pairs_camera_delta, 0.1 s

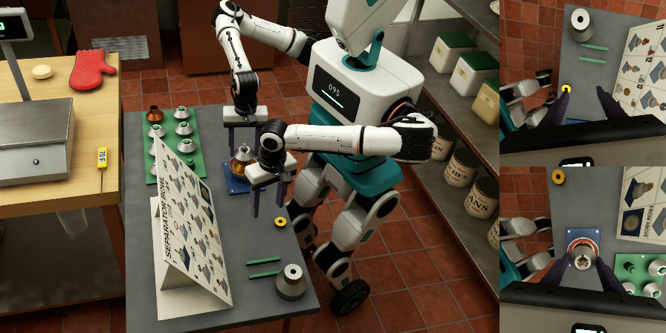R -17 -47 1406, -3 71 70, -100 2 -7, 66. L 48 111 1216, -4 71 70, -88 31 -37, 68. Base. Camera 1953, 4 -71 -70

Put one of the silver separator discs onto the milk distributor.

R: position x=-1 y=+12 z=+12 rotation rx=-0.1 ry=+0.0 rz=+0.0 grip=-10 | L: position x=+0 y=+0 z=+0 | base forward=+0 left=+0 turn_left=+0.0
